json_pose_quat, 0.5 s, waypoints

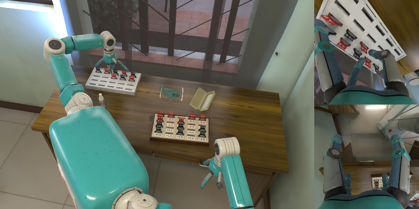R 397 -277 182, 0 0 -100, 0 100 0, 126, tips 0 -73 123, 72 0 123, 0 72 123, -72 0 123. L 356 606 107, -1 0 -100, -68 -73 0, 17, tips 0 15 123, 96 0 109, 0 -15 123, -96 0 108. Base. Camera -80 -592 1197, 35 56 -75, 85 -53 0
{"right": {"position": [0.397, -0.277, 0.182], "rotation": [0.001, 0.000, -1.000, 0.000], "gripper": 0.126, "thumb": [0.000, -0.073, 0.123], "index": [0.072, 0.000, 0.123], "middle": [0.000, 0.072, 0.123], "ring": [-0.072, 0.000, 0.123]}, "left": {"position": [0.356, 0.606, 0.107], "rotation": [0.000, -0.931, 0.366, 0.004], "gripper": 0.017, "thumb": [0.000, 0.015, 0.123], "index": [0.096, 0.000, 0.109], "middle": [0.000, -0.015, 0.123], "ring": [-0.096, 0.000, 0.108]}, "base": [0.000, 0.000, 0.000]}

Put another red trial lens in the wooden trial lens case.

{"right": {"position": [0.397, -0.277, 0.181]}, "left": {"position": [0.363, 0.613, 0.088], "gripper": 0.010, "thumb": [0.000, 0.010, 0.123], "index": [0.095, 0.000, 0.109], "middle": [0.000, -0.010, 0.123], "ring": [-0.097, 0.000, 0.108]}}
